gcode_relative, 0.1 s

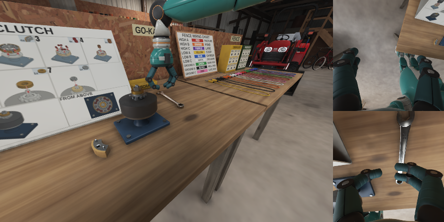R 495 -375 62, 0 0 -100, -23 -97 0, 24, tips 0 -21 130, 12 20 131, -12 20 130. L 445 355 426, 0 0 -100, 0 -100 0, 126, tips 0 75 145, 12 -74 147, -12 -74 147. Base. Head -46 30. Camera 171 -65 210, 60 -62 -50, -72 -70 0

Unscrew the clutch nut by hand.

T1 G91 G1 X-6.0 Y18.7 Z12.3 A0.0 B-0.1 C2.6 S24.3
